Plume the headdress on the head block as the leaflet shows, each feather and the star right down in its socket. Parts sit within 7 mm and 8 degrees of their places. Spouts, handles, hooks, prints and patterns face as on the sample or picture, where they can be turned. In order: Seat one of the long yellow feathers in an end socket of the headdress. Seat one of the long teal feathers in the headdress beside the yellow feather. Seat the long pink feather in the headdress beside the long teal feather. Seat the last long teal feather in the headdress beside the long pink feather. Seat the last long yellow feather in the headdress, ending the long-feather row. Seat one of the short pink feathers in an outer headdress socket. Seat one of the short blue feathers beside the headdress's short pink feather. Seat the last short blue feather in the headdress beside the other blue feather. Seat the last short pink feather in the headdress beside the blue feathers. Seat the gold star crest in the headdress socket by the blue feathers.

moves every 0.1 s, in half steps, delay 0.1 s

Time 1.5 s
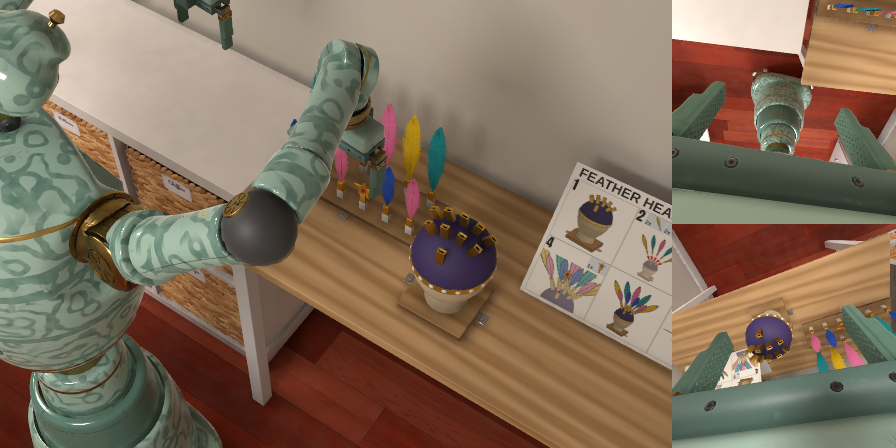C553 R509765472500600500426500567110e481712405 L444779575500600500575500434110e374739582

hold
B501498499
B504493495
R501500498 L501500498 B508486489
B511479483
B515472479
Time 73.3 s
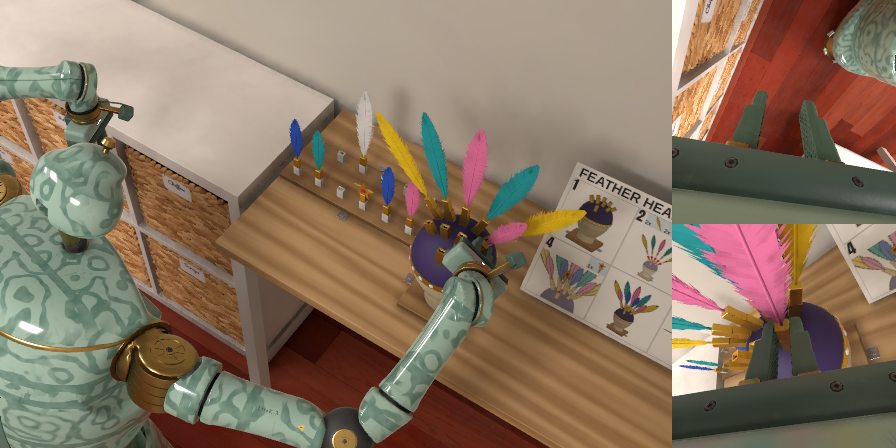C553 R573825481528545585571550450013e508832392 L381850559500600500470500405034e314817572

R501500499
R501498499
hold
R500496500
hold
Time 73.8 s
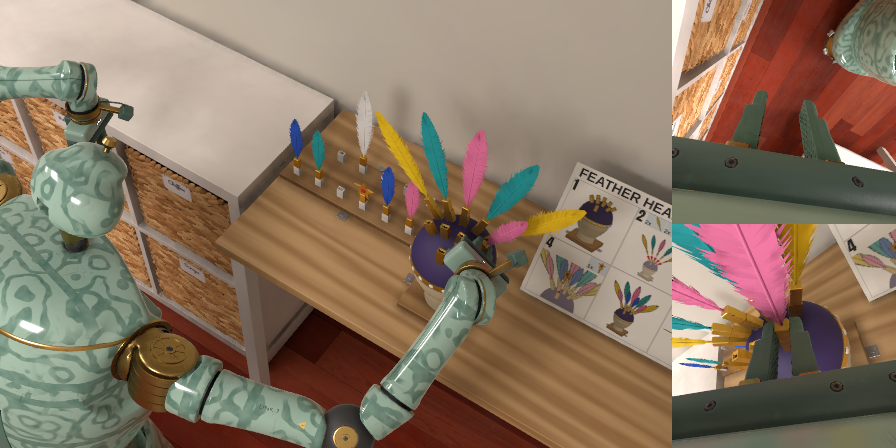C553 R573825481526547585571550451013e509832393 L381850559500600500470500405034e313817572

R500496500500500500510
hold
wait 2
R499498496
R495490485
R490480473
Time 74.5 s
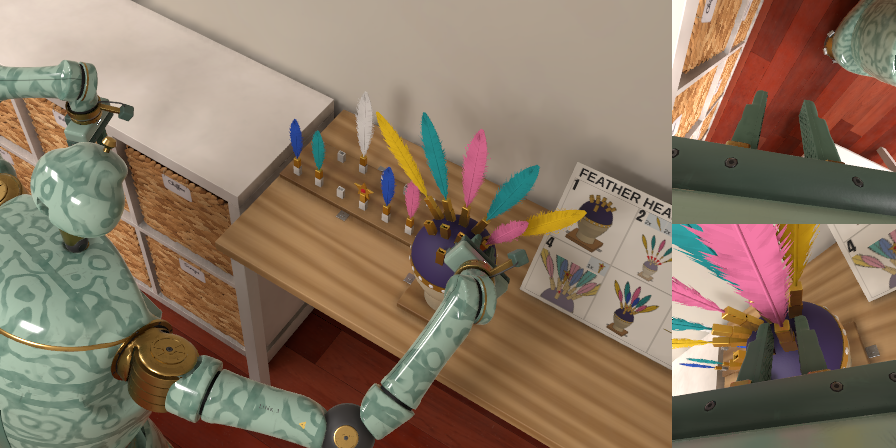C553 R573824481526547585571550450023e509831392 L381850559500600500470500405034e313817572

R468466472499500499500
R445460483499500496500
R425464511496500493500
R413478541494500492500
R409496560493500493500
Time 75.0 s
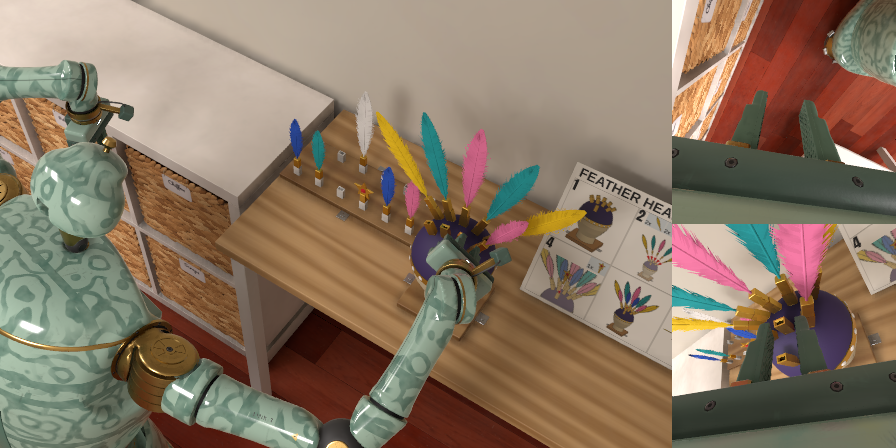C553 R560816479528548583572547449023e506828385 L381850559500600500470500405034e313817572

R411512564494498492500
R413526564493498490500
R416534564493500490500
R419536567494500492500
R423538568494498492500e514512549
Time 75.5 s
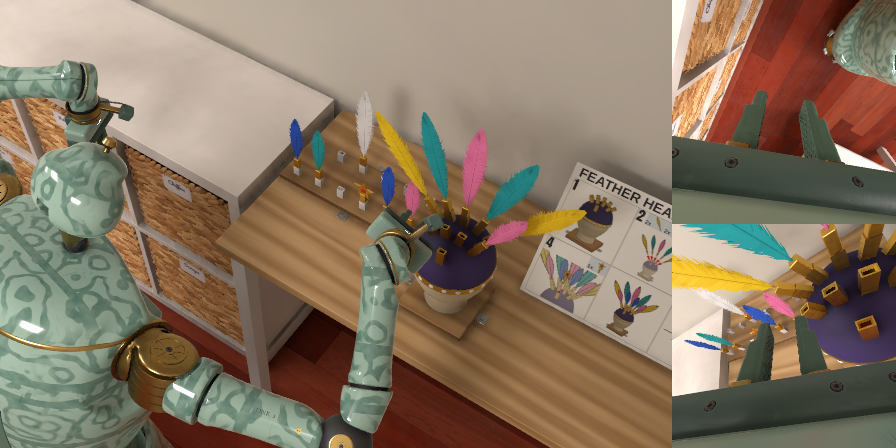C553 R538822496533550580576537446023e508831391 L381850559500600500470500405034e313817572

R428540572494498492500
R431540575493500490500
R432542576493500490500
R435542576494500492500
R438544576494500492500
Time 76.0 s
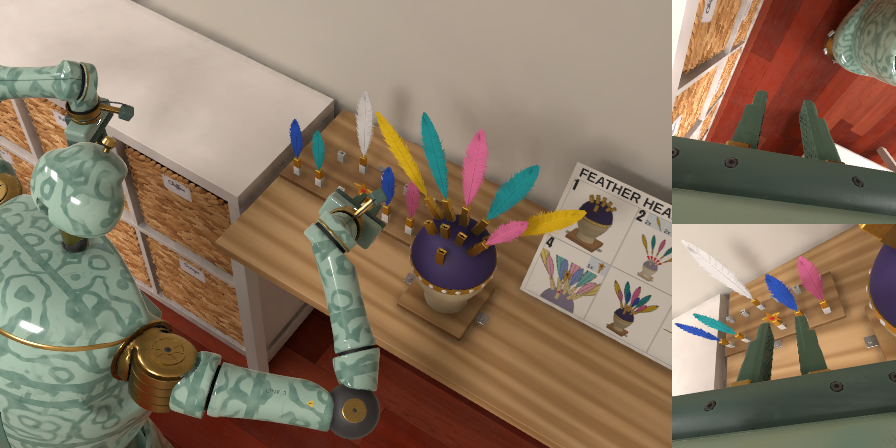C553 R519833515536552577579527444023e511836411 L381850559500600500470500405034e313816572

R439546577493500490500
R441548579493500490500
R443550579494500492500
R446552579494500492500
R448554580494500492500
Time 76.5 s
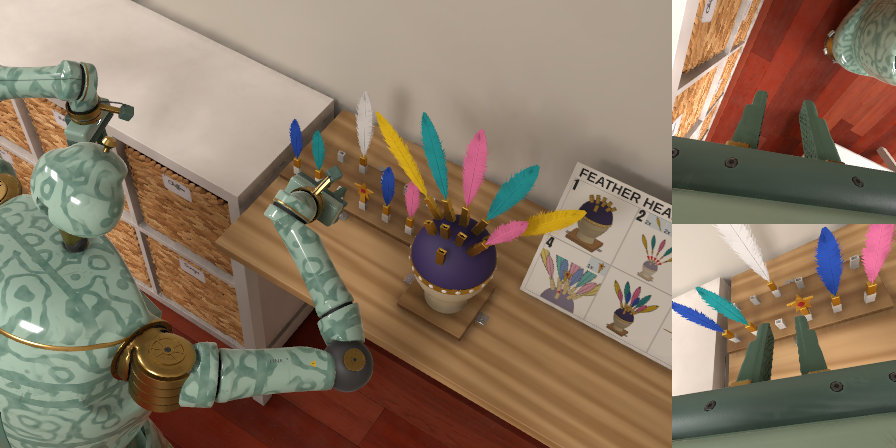C553 R504845536541554574580518443023e507843436 L381850559500600500470500405034e313816572

R449554579493500490500
R449556579493500490500
R451554580494500492500
R451554580494498492500
R455552576494498492500
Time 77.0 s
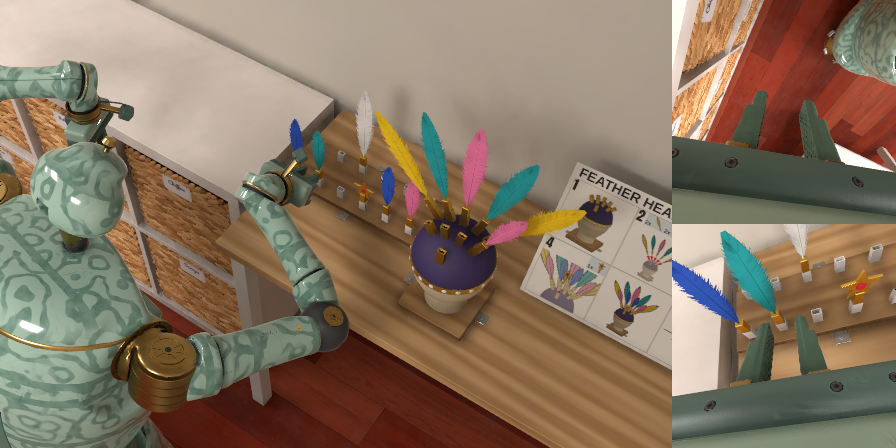C553 R491860558545555570581508442023e495848458 L381850559500600500470500405034e313816572

R456548569494500492500
R467538554496500493500
R477528539499500496500
R489514520
hold
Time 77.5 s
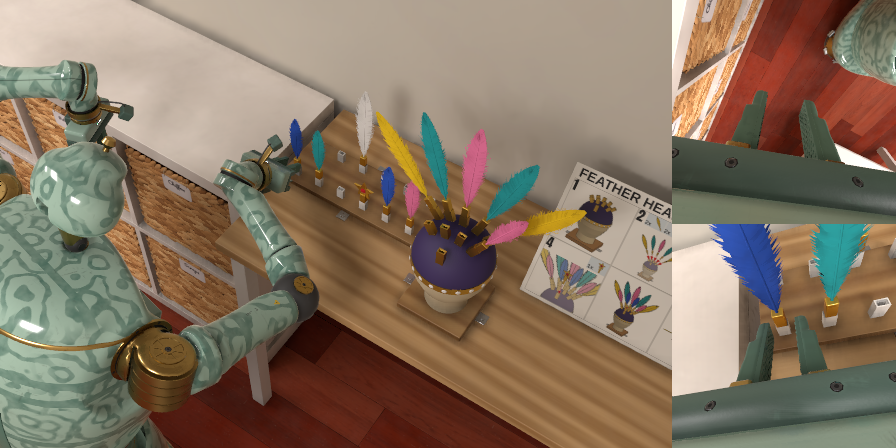C553 R482870573549555568581500442023e484849470 L381850559500600500470500405034e313816572

hold
hold
hold
R506506508
R513516518
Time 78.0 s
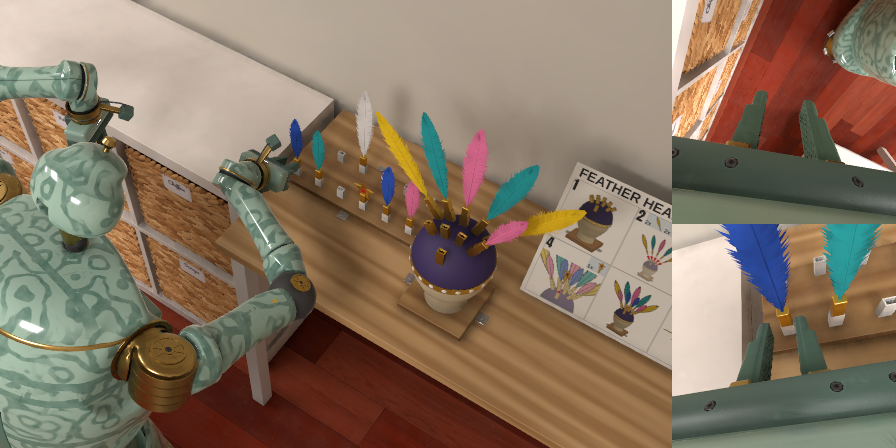C553 R482871573548555568581501442023e484849470 L381850559500600500470500405034e313816572

R517520522
R516516521
R512510514
R506506508
hold
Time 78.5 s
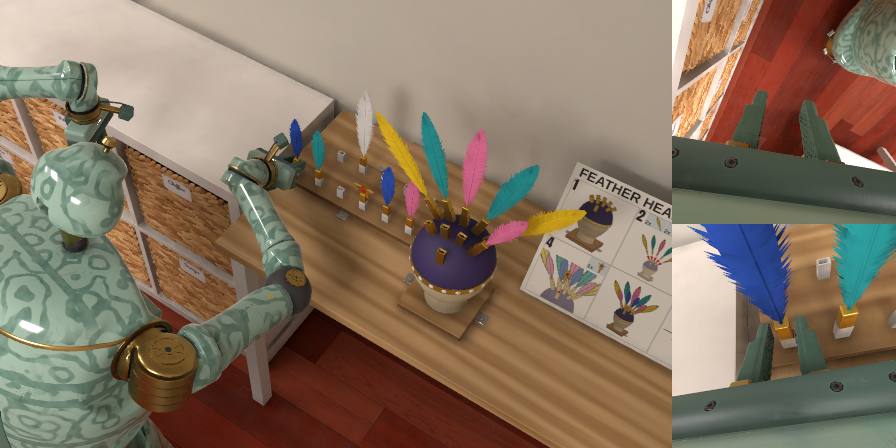C553 R486875578548555568581500442023e482848472 L381850559500600500470500405034e313816572

hold
hold
R500498500500500500477
hold
hold
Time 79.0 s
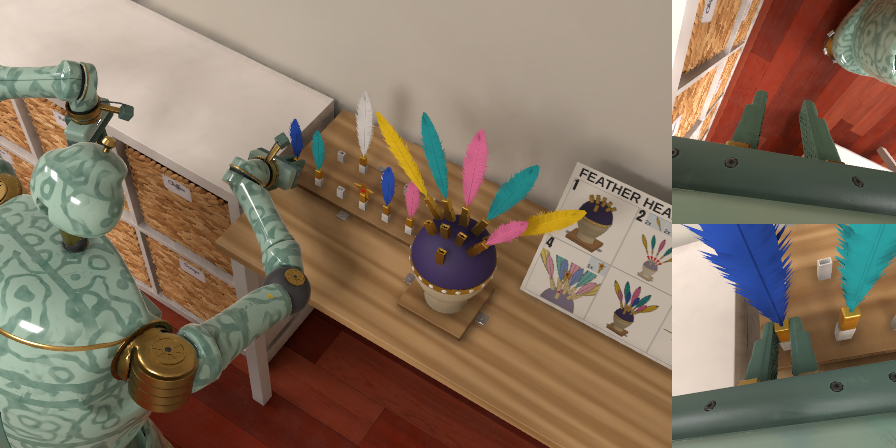C553 R486875579548555568581500442013e482848472 L381850559500600500470500405034e313816572

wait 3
R500488497
R500474497
R500456497
R496442490
R487432468
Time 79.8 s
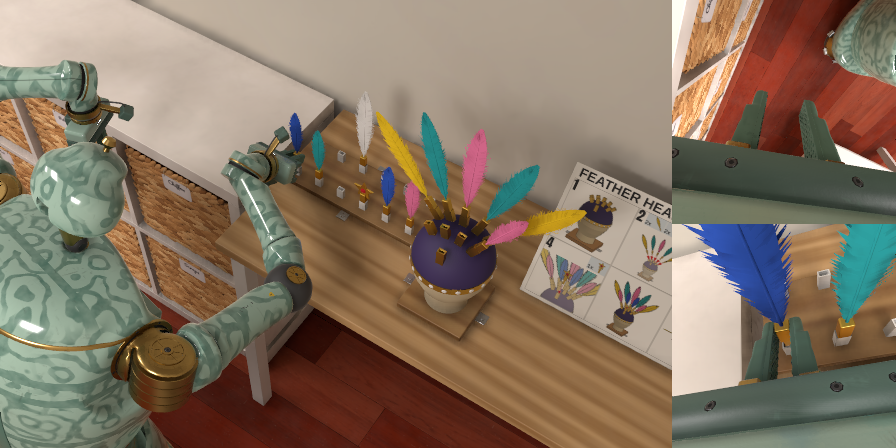C553 R486867578548555568582501442013e483845472 L381850559500600500470500405034e313816572

R482432444501500501500
R501438424501500504500
R525446413501500504500
R545452410501500504500
R554456410
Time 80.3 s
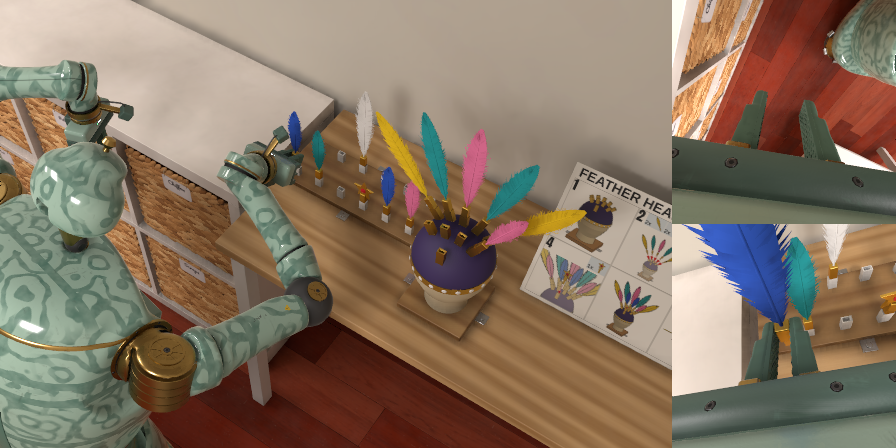C553 R488852559546554570582504443013e495844460 L381850559500600499470500405034e313817572

R559456410500502503500
R559458410501502504500
R558456411
R559456413503500503500
R561456414501500504500
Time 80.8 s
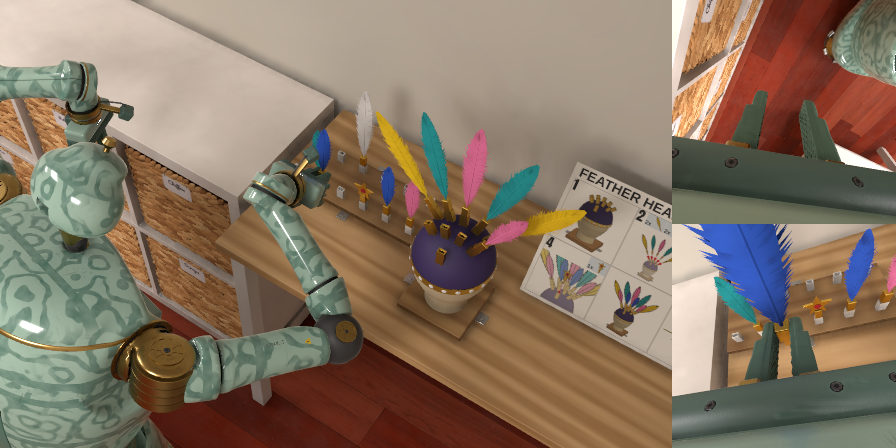C553 R503840536545554571582507442013e507840438 L381850559500600499470500405034e313817572

R562456413501500504500
R563454414501500504500
R566454417
R565454418503500503500
R566454420503500503500
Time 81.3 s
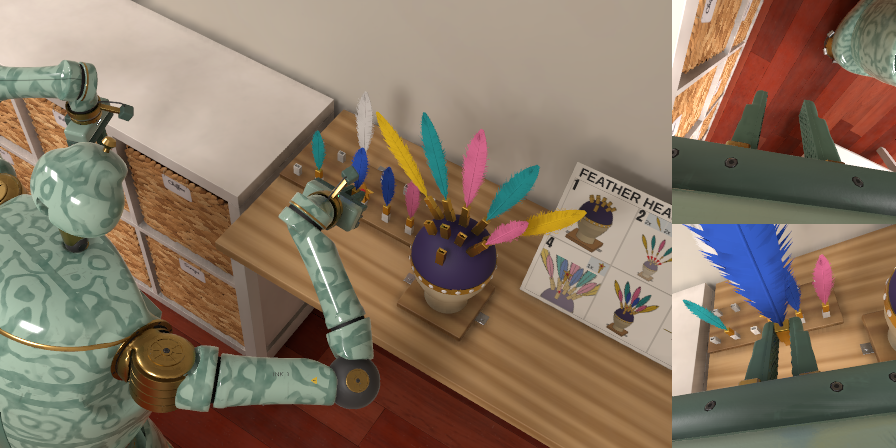C553 R520828514543554572581510443013e512834413 L381850559500600500470500405034e313817572

R566454422501500504500
R569450425501502504500
R571446429503502503500
R572446434503500503500
R579454438
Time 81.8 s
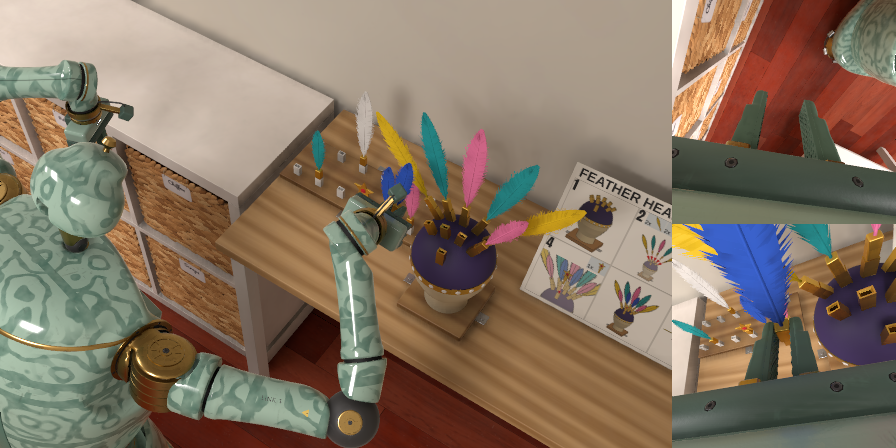C553 R538815495542554573581514443013e510828396 L381850559500600500470500405034e313817572

R585466440503500503500
R587482445
R583496452501502501500
R564504465501502501500
R545504477
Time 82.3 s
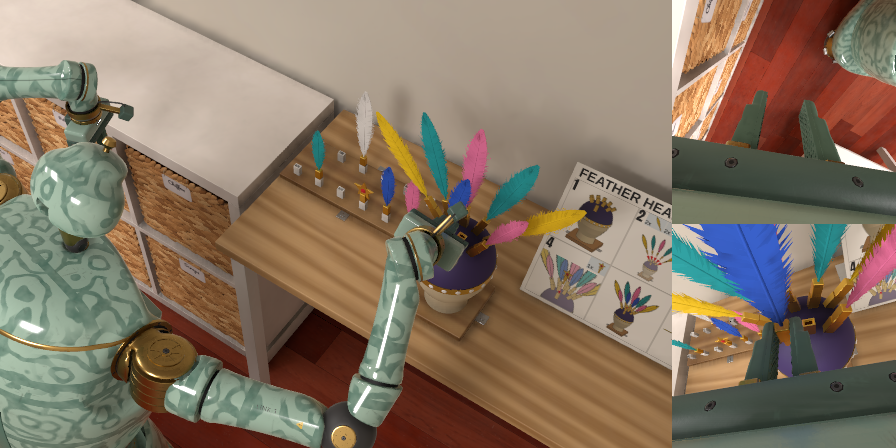C553 R559811482540554574581517444013e509827392 L381850559500600500470500405034e313817572

R524502487
hold
hold
hold
R506502514
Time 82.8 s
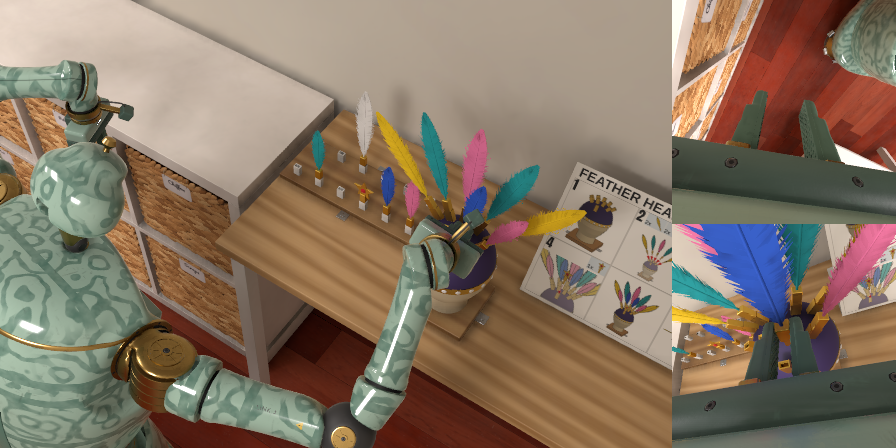C553 R562812480541554574580517443013e509827392 L381850559500600500470500405034e313816572

R515506525
R516508529
R513506524
R504508513
R499512504
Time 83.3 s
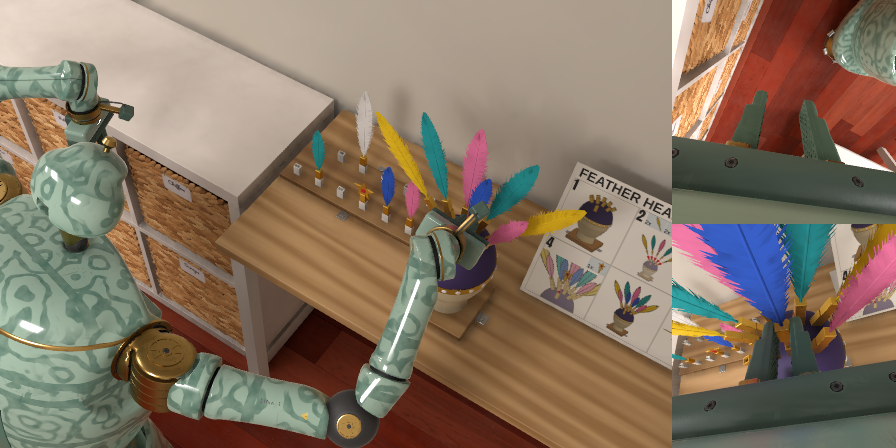C553 R565814486541554574580517443013e510828398 L381850559500600500470500405034e313816572

R497518500
R497522503
R496524504
R496530504
R496538507
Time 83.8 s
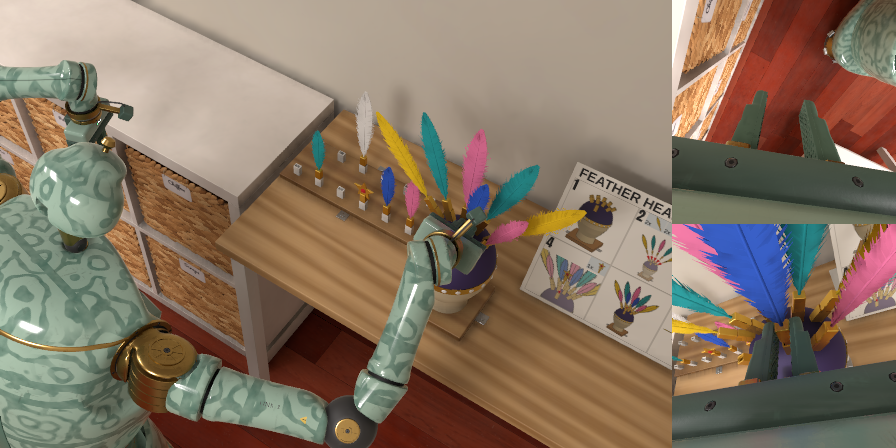C553 R565819486542553574580517443013e510831396 L381850559500600500470500405034e313816572

R496538507
R497528509
hold
R499514504
R497502500496498504500
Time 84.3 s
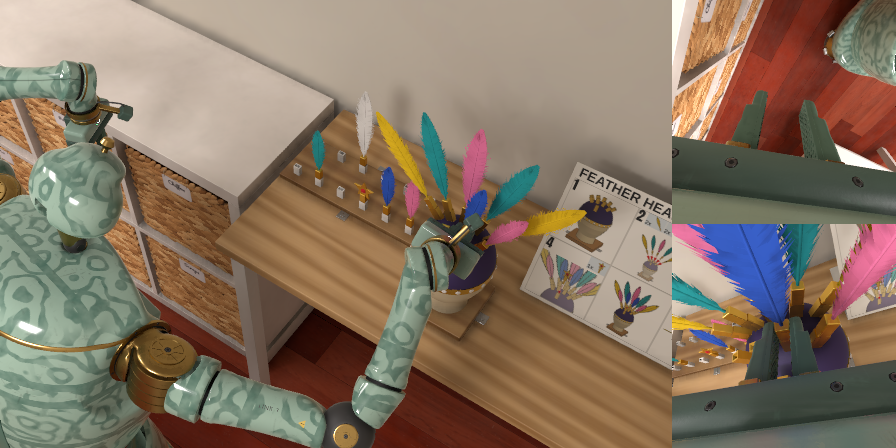C553 R565821487542552574580517443013e509832394 L381850559500600500470500405034e313817572

R497498500
R497498500
hold
hold
R497498500501500501510
hold
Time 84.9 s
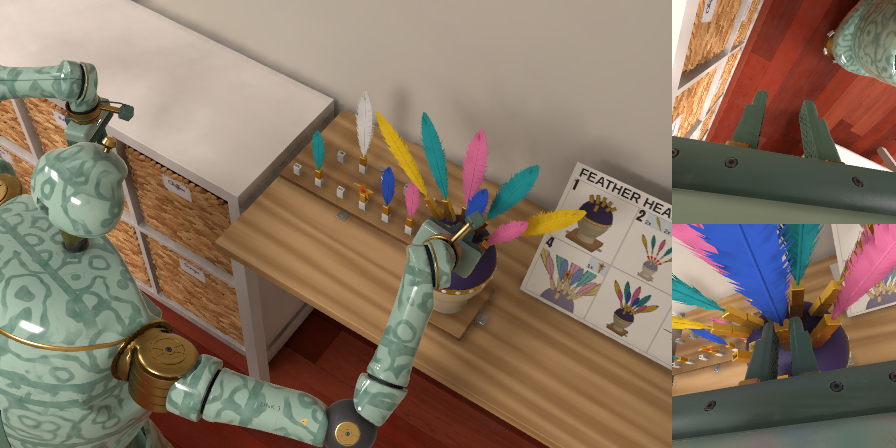C553 R565821487541554574580517443014e509831395 L381850559500600500470500405034e313817572

R499498499500500500500
hold
R497498497
R493488487
R484478476
R460468478
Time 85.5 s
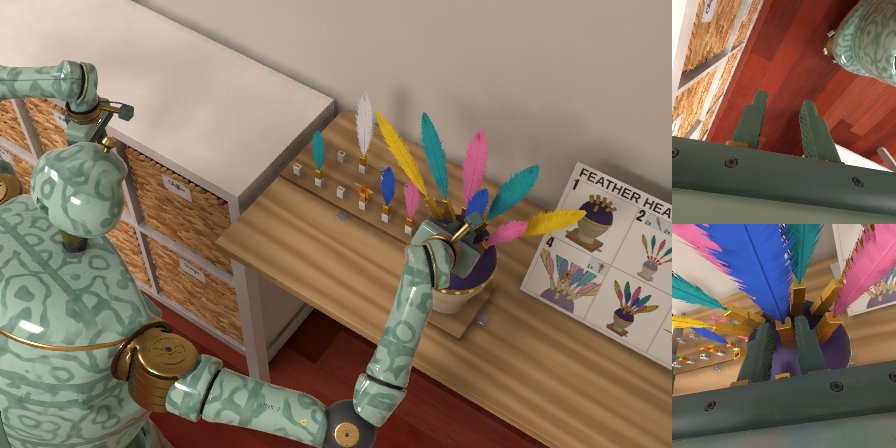C553 R564820485541554574580518443023e509830393 L381850559500600500470500405034e313816572

R438464490497500497500
R420476517496498496500
R410494544496498496500
R412518560497500494500
R418534562496500493500
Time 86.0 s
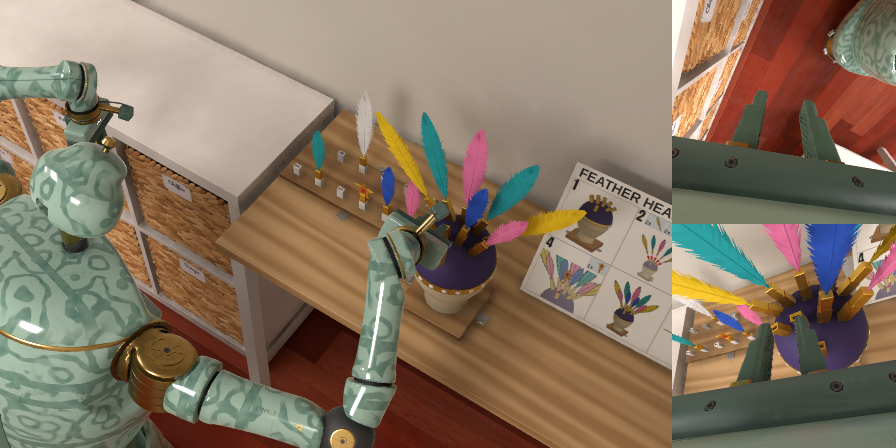C553 R548814487542554573581514443023e509828391 L381850559500600500470500405034e313816572

R425552561494498494500
R435564559496498496500
R446578556497500494500
R456584552497500494500
R463590550496500493500
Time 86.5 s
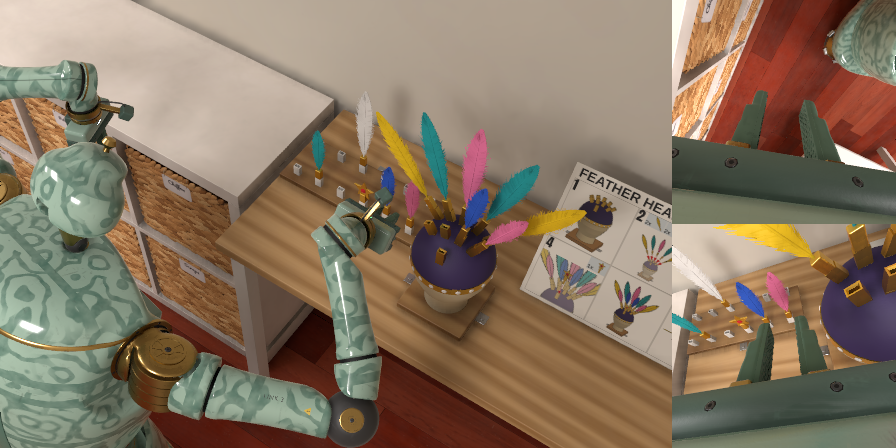C553 R530829503545554571581508442023e510834401 L381850559500600500470500405034e313816572

R468592550
R477590556496500496500
R487588560496500496500
R501582568
R517574572500498497500
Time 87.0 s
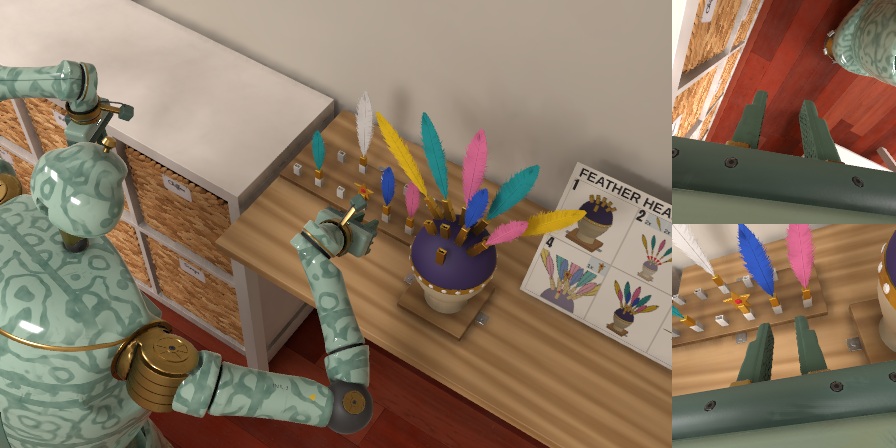C553 R523855520548555568581501442023e508849416 L381850559500600500470500405034e313816572

R530564573
R535552570
R531536555
R522522535
R512508517
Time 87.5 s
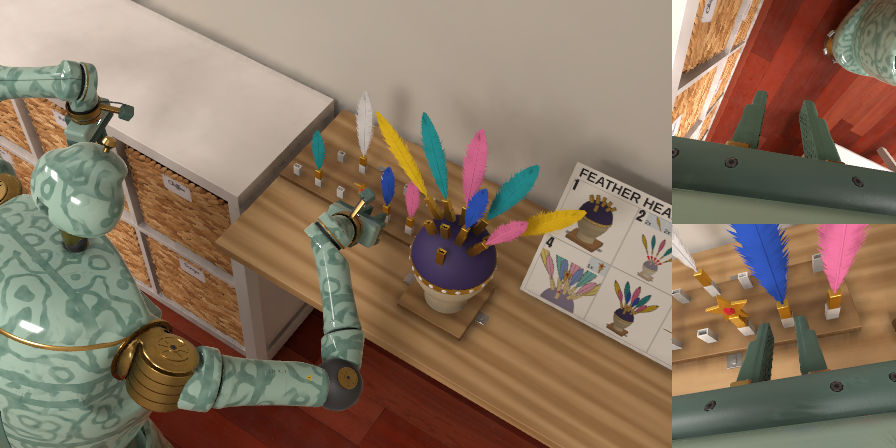C553 R530870537548555569582501443023e505855429 L381850559500600500470500405034e313816572

hold
hold
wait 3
R501498499
hold
hold
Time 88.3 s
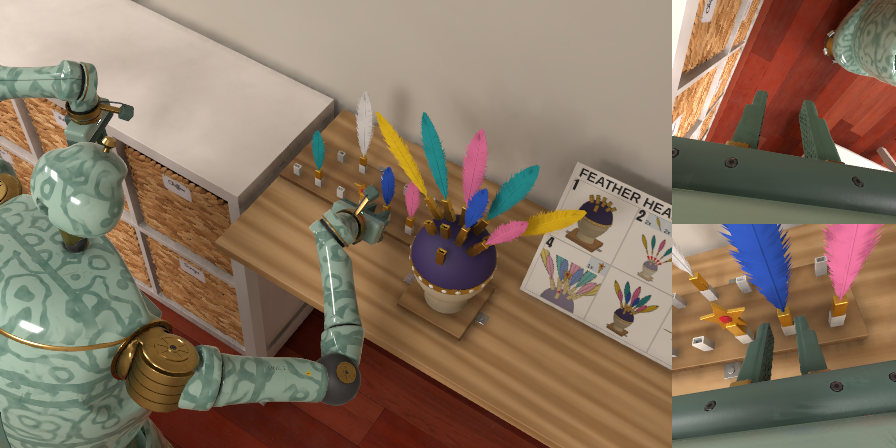C553 R531870538548554569582501443023e504855429 L381850559500600500470500405034e313816572

hold
R506506508499502499500
R513516518
R516520524
R515520522
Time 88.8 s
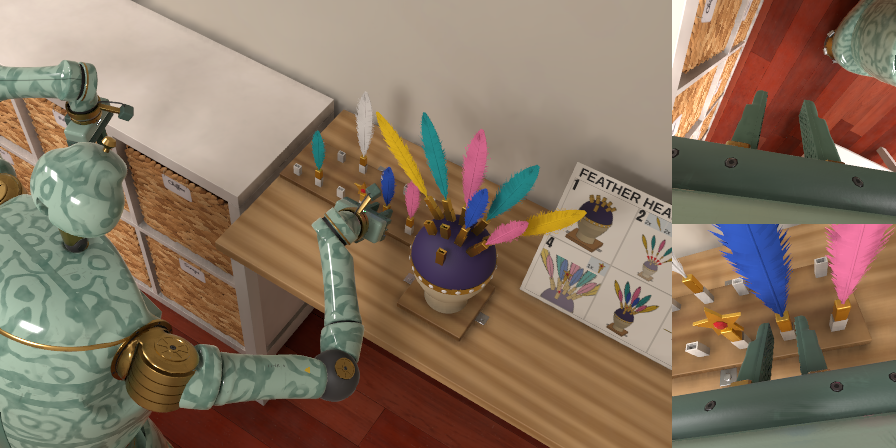C553 R533872541549555568581500442023e504855431 L381850559500600500470500405034e313816572

R510512515
R506506508
hold
R500500500
hold
R499500499500500500477
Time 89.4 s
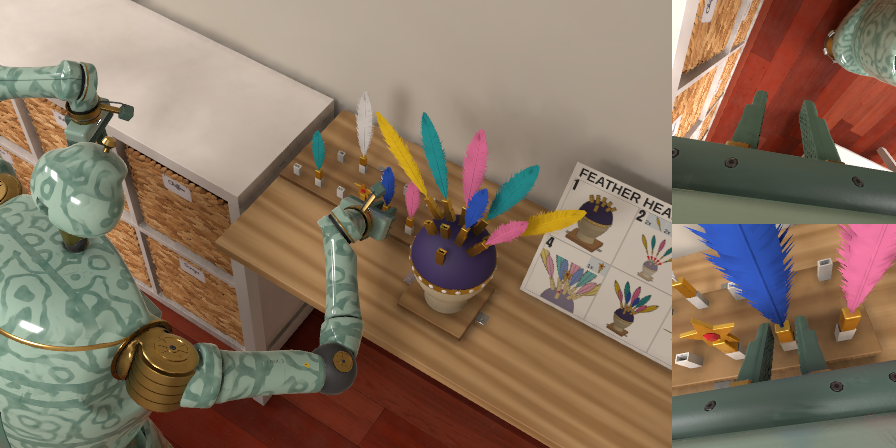C553 R535875544549555568581500442023e503855435 L381850559500600500470500405034e313816572

hold
hold
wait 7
R500490500
R499476499
R497456497
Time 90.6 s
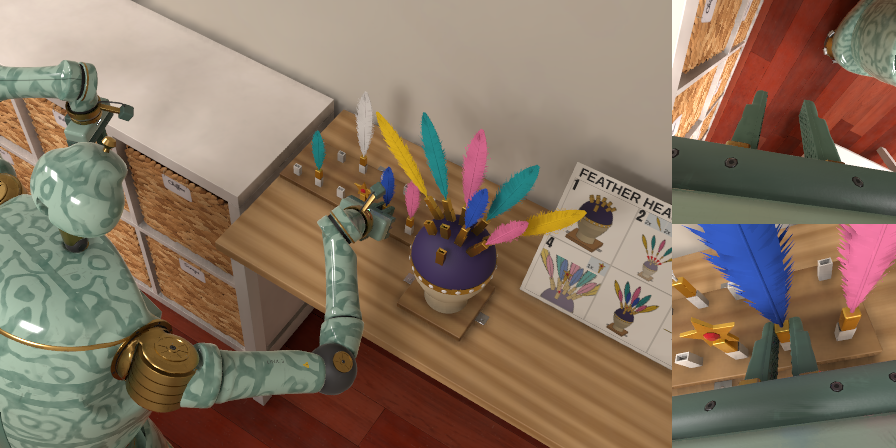C553 R535874544549555568581500442013e503854435 L381850559500600500470500405034e313817572

R493442490
R477442466
R461450440
R452460417
R450464408
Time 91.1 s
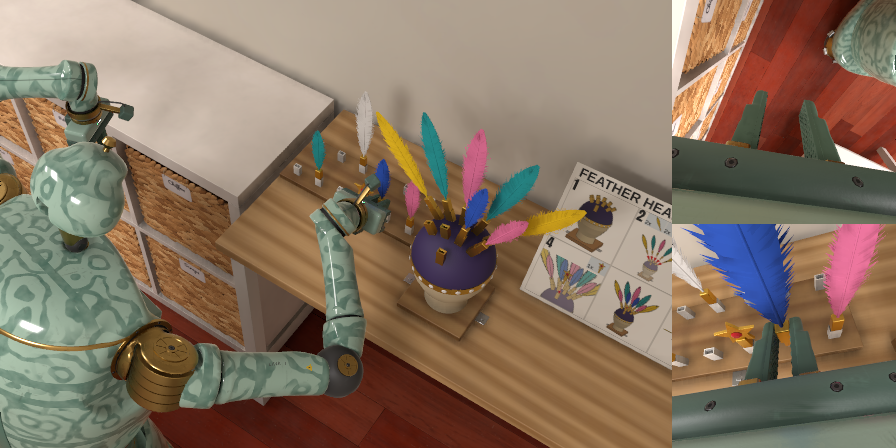C553 R529861535549554568581500442013e507851426 L381850559500600500470500405034e313817572

R462454407499500499500
R479438413497500497500
R497422425496500496500
R514410436496500496500
R523404444494500494500
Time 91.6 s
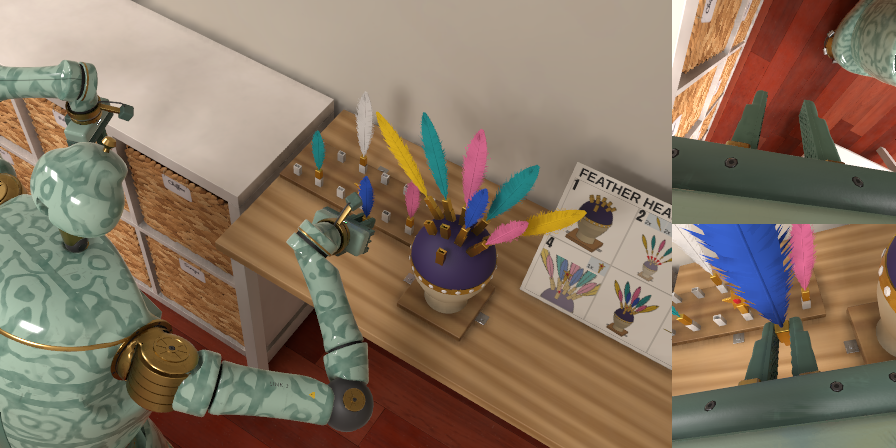C553 R523846513550554567581497442013e510841409 L381850559500600500470500405034e313817572

R527402449494500494500
R534402450496500493500
R541404448496500493500
R551412447496500493500
R558420448496500493500
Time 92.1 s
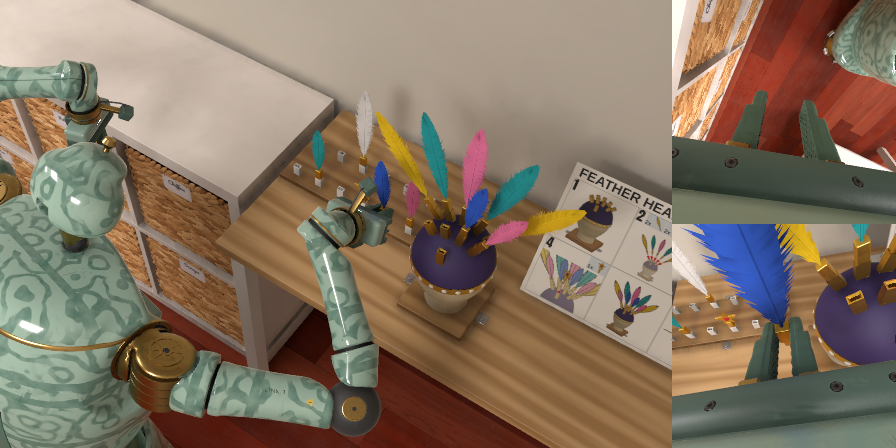C553 R531823501553554565581490442013e511830403 L381850559500600500470500405034e313817572

R570446451496500493500
R577472455496500493500
R566494466
R546502478497502497500
R521500490
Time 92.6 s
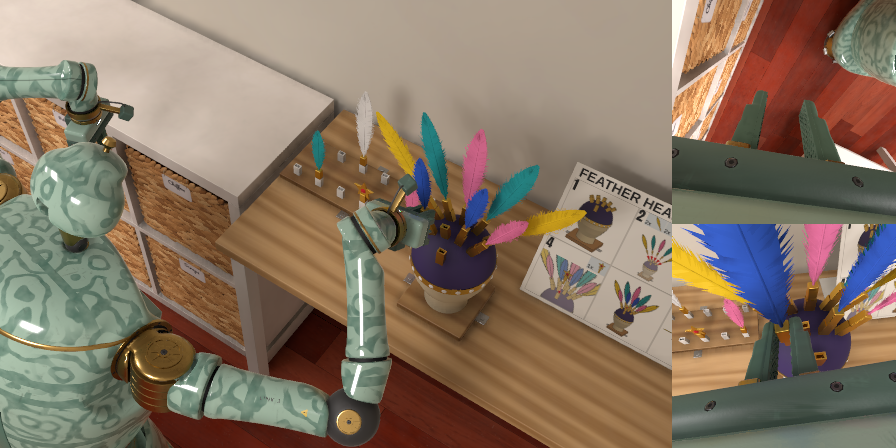C553 R549812489555554563581484443013e510826397 L381850559500600500470500405034e313817572

hold
R499500499501500499500
R499500499
hold
R501500501
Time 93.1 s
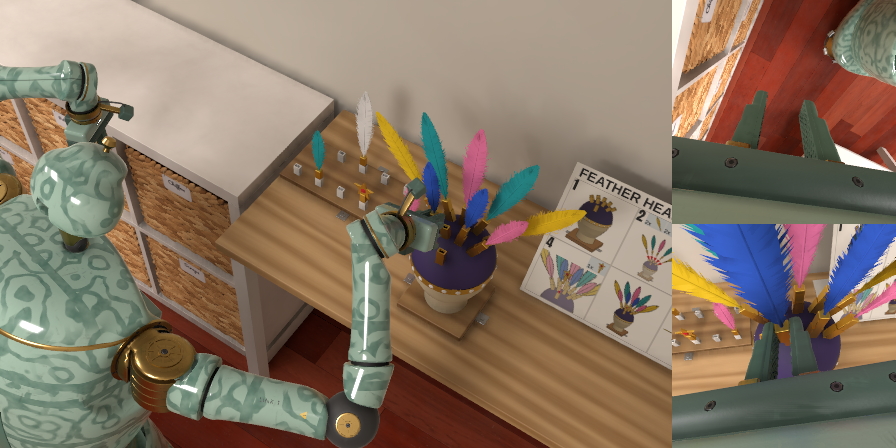C553 R551812488556554563580483443013e510826396 L381850559500600500470500405034e313816572

R510502513
R519506524
R520506528
R517506522
R509508511
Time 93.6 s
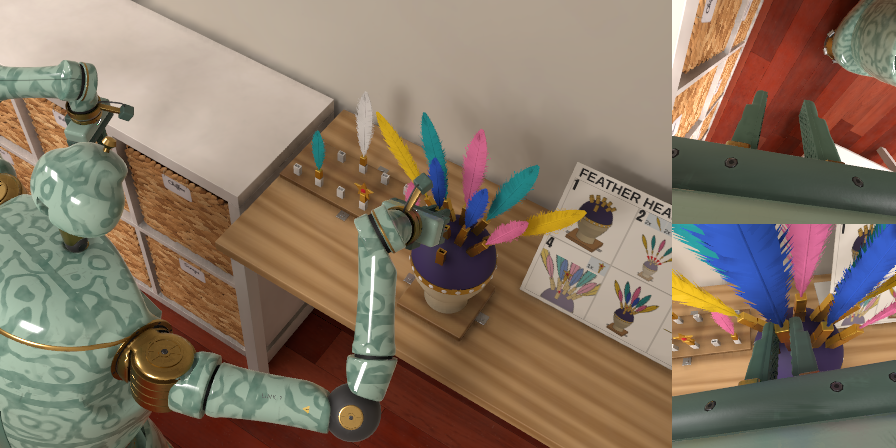C553 R555813493556554563581483443013e511827402 L381850559500600500470500405034e313817572

R504514501
R503518497
R503520497
R503524497
R507532498
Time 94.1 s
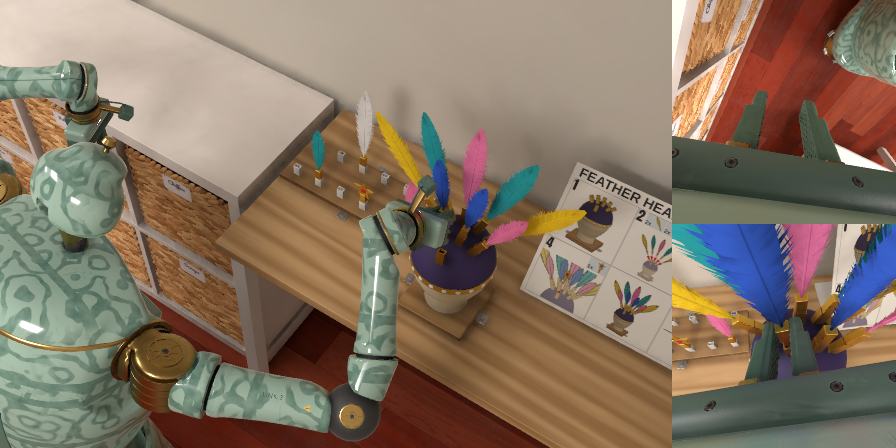C553 R556817493557553563580483443013e511829400 L381850559500600500470500405034e313816572

R508538500
R507536501
R507530501
hold
R504514501
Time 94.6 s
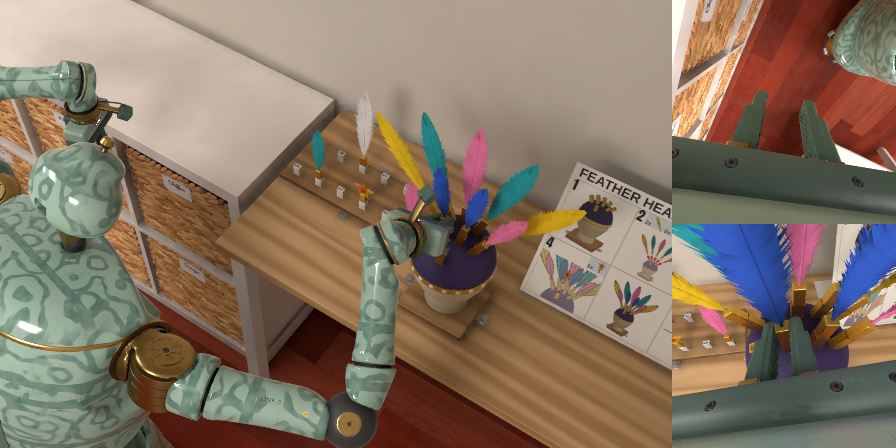C553 R557821493557552564580482443013e510831398 L381850559500600500470500405034e313816572

R500504500
R499500501 L503498500
hold
R499500499
hold
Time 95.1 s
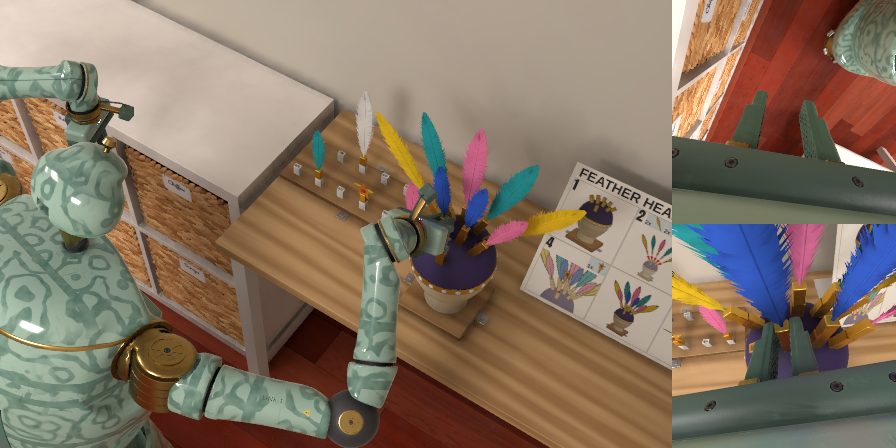C553 R557821493556553563580483443013e511831399 L381850559500600500470500405034e313817572

R499500499499500501510
hold
hold
hold
R497496497
R490488490
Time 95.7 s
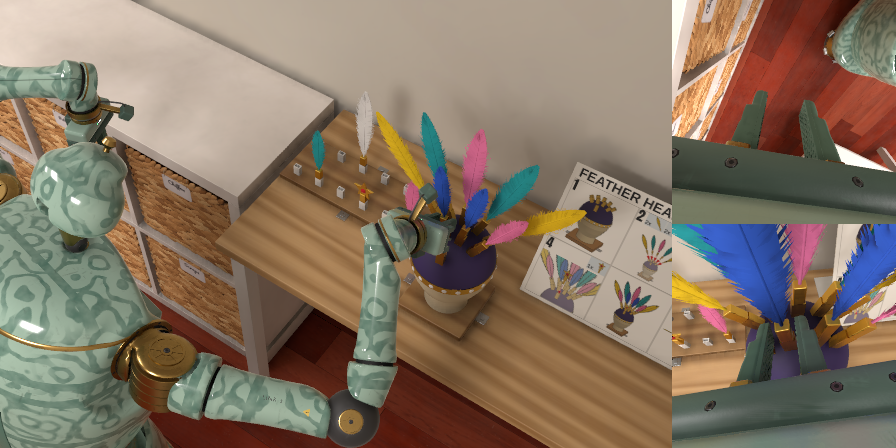C553 R556821493556554563580483443023e511830399 L381850559500600500470500405034e313816572

R478478482
R457468481501500501500
R435464490503500503500
R420482517504500504500
R414508543504500507500
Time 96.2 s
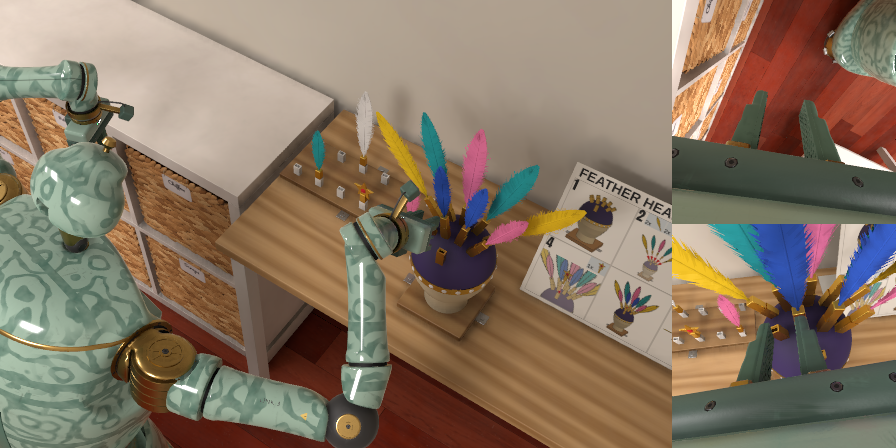C553 R544815491555554564580485443023e510827397 L381850559500600500470500405034e313816572

R423542557504500507500
R436566558504500507500
R453584552506500508500
R464590546506500508500
R472596543504500507500
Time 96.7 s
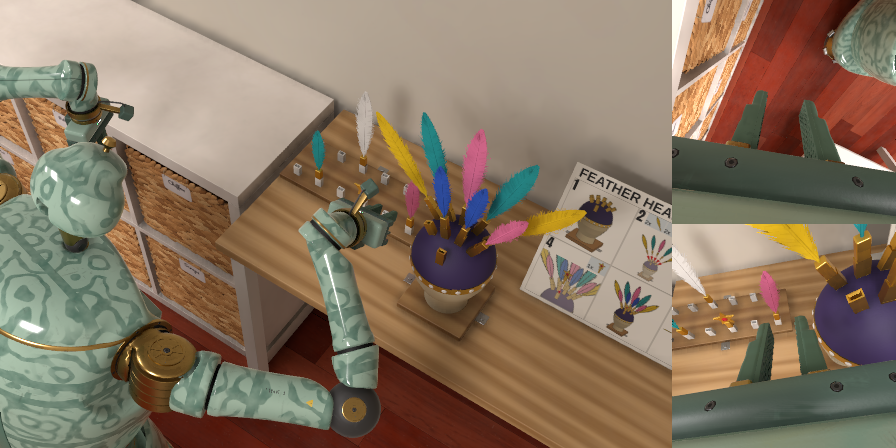C553 R529832505552554566581493442023e511835405 L381850559500600500470500405034e313816572

R481598543504498507500
R492598545504498507500
R505596549504500504500
R522586555503500503500
R538576559503500503500
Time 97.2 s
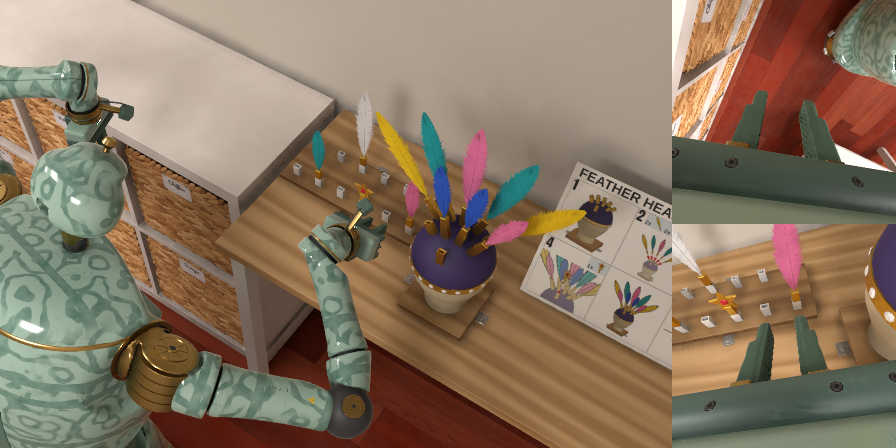C553 R528857518549555568581499442023e508848412 L381850559500600500470500405034e313816572

R549562559
R553552554
R543536542
R532522528
R517508514
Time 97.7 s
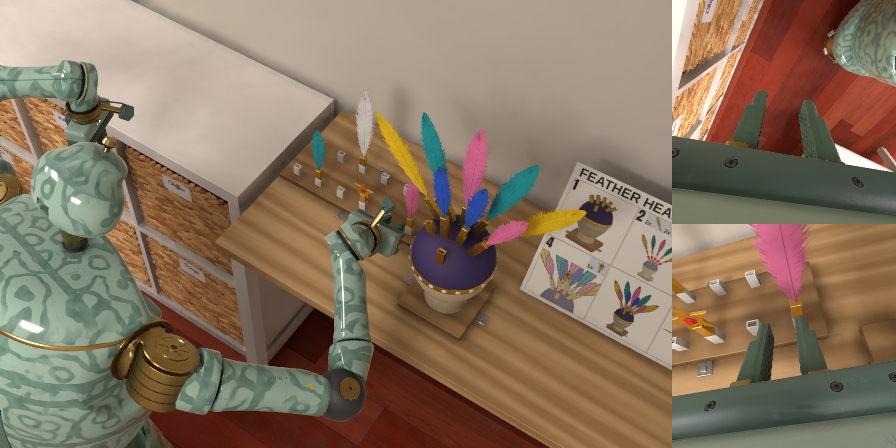C553 R539870530548555568581501442023e506853421 L381850559500600500470500405034e313816572

hold
hold
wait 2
R508502497
R517506497
R521510501
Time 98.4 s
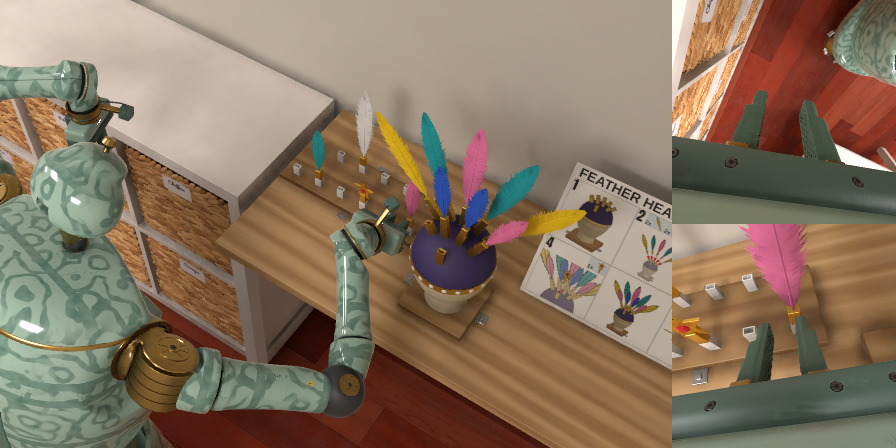C553 R542871531549555568581500442023e506853423 L381850559500600500470500405034e313816572

R520512508
R517514517
R516514518
R510510515
R506504508
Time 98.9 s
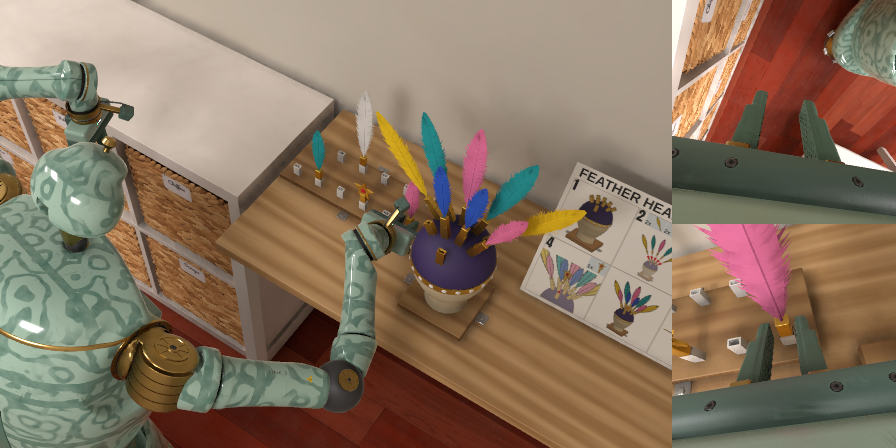C553 R546874534549555568581500442023e506853426 L381850559500600500470500405034e313816572

hold
hold
R499500499500500500477
hold
hold
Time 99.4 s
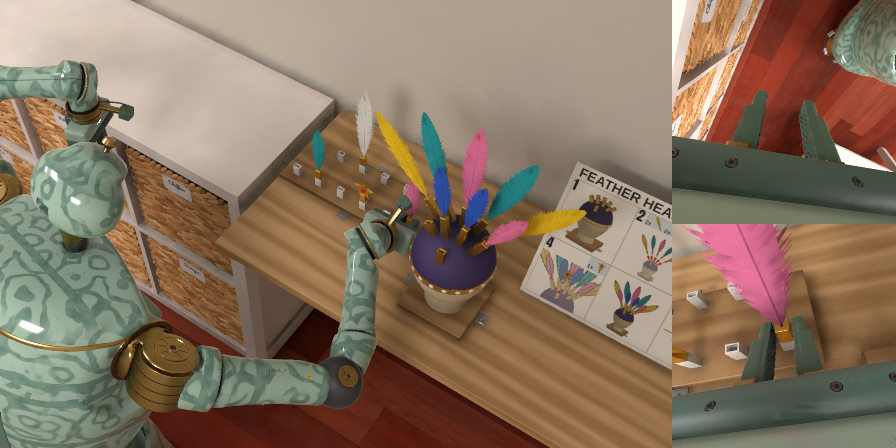C553 R547875535549555568581500442013e505853427 L381850559500600500470500405034e313816572

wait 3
R500490500
R500478500
R499462499
R491454497
R469460486
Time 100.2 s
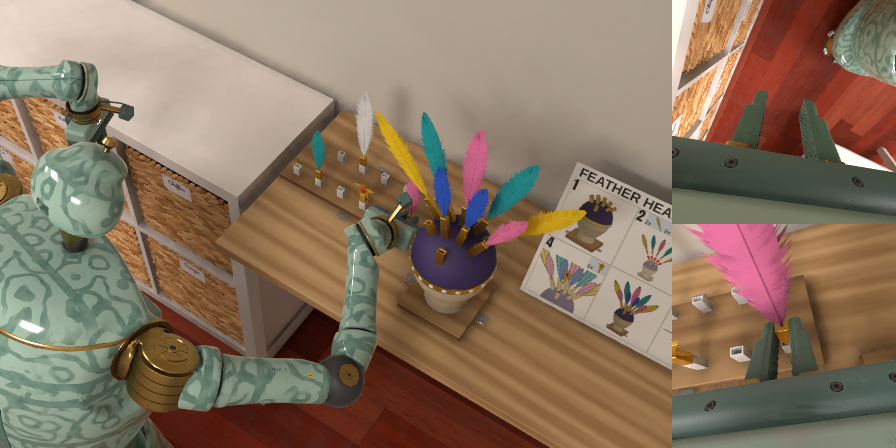C553 R547870535549555568581500442013e506851427 L381850559500600500470500405034e313816572

R442472474
R426476456e501510459
R425468442e503504450
R435454429497498497500
R449436426494498494500
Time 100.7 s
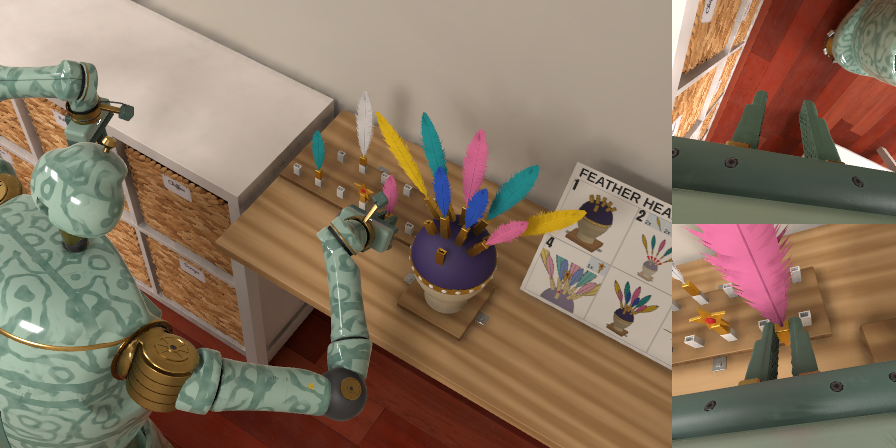C553 R531861525549554568581500442013e508851416 L381850559500600499470500405034e313817572

R468418433491500489500
R483404442487500485500
R498394453484500479500
R508390460481500476500
R516390460481500473500
